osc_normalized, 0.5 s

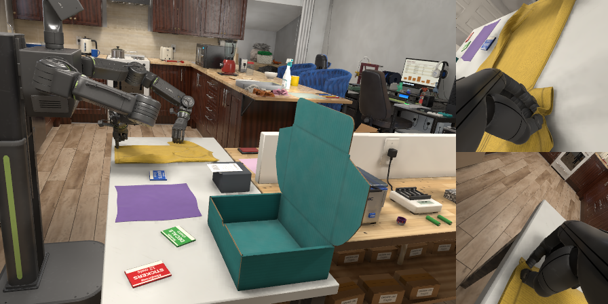R 268 115 792, -1 1 -100, 0 100 1, 0, tips 13 34 102, 14 48 103, 5 37 56, -8 33 51, -17 33 46. L 547 204 792, -2 -3 -100, 46 88 -3, 0, tips 14 -37 101, 17 -49 104, 4 -50 103, -11 -49 102, -23 -51 92. Base. Camera 296 -1446 1302, 29 90 -31, 96 -27 9

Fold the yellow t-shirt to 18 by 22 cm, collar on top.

[0.002, -0.025, -0.001, 0.000, 0.000, 0.000, 1.00, 0.004, 0.019, -0.004, 0.005, -0.010, -0.002, 0.001, 0.007, -0.020, 0.001, 0.005, -0.013, -0.002, 0.007, -0.008, -0.013, -0.026, 0.005, 0.000, 0.000, 0.000, 1.00, 0.005, -0.029, -0.008, 0.002, 0.023, -0.006, 0.000, 0.028, -0.003, 0.000, 0.026, 0.000, -0.001, 0.026, 0.000, 0.000, 0.000, 0.000]
